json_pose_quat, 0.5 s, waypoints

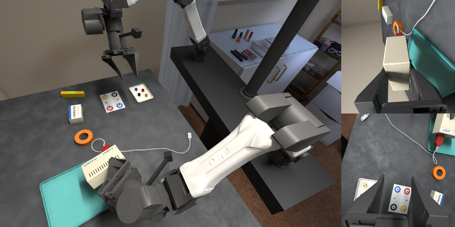R 467 -116 187, -3 53 -85, 96 25 12, 53. L 576 157 97, 57 -72 -39, -22 32 -92, 40. Camera 569 392 601, -33 -56 -76, -92 37 13
{"right": {"position": [0.467, -0.116, 0.187], "rotation": [0.178, -0.575, -0.770, -0.214], "gripper": 0.053}, "left": {"position": [0.576, 0.157, 0.097], "rotation": [0.186, -0.263, 0.792, -0.519], "gripper": 0.040}}

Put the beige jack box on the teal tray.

{"right": {"position": [0.468, -0.116, 0.187]}, "left": {"position": [0.628, 0.178, 0.081], "gripper": 0.035}}
